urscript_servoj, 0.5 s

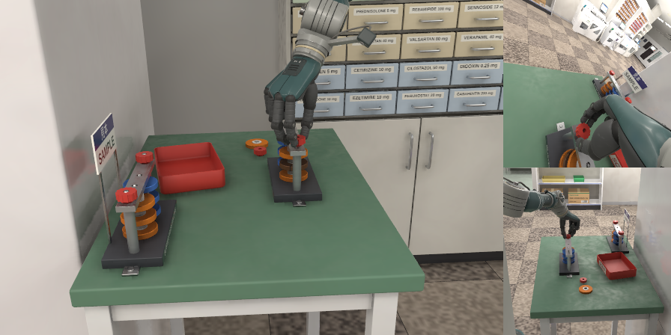R joints 76 33 -101 107 53 -44 35, 480 58 123, -1 0 -100, 58 81 -1, 25, tips 15 23 124, 24 64 126, 6 63 126, -10 40 66, -22 39 60. Torso joints 827. Camera 452 920 406, 12 -92 -37, -99 -12 -3
servoj([1.3316, 0.5673, -1.7681, 1.8742, 0.9183, -0.7613, 0.6030])
rq_move(188)
set_thumb([0.015, 0.023, 0.124])
set_index([0.024, 0.064, 0.126])
set_middle([0.006, 0.063, 0.126])
set_ring([-0.010, 0.040, 0.066])
set_little([-0.022, 0.039, 0.060])
set_torso([0.827])

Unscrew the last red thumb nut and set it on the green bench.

servoj([1.3359, 0.5679, -1.7662, 1.8768, 0.9236, -0.7649, 0.6017])
rq_move(238)
set_thumb([0.017, 0.045, 0.119])
set_index([0.023, 0.053, 0.123])
set_middle([0.006, 0.053, 0.122])
set_ring([-0.010, 0.040, 0.061])
set_little([-0.021, 0.040, 0.055])
